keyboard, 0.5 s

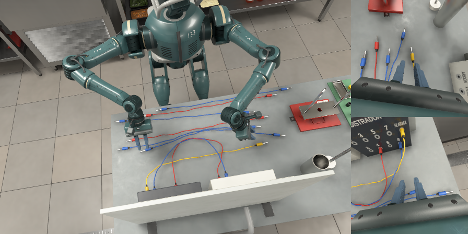R -215 1002 369, 8 82 -57, -99 -1 -15, 24. L 275 1033 425, 57 82 -5, -10 1 -99, 24. Base. Camera 1125, -6 89 45, 100 7 0

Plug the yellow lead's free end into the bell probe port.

L> d18 f25 s19 q15
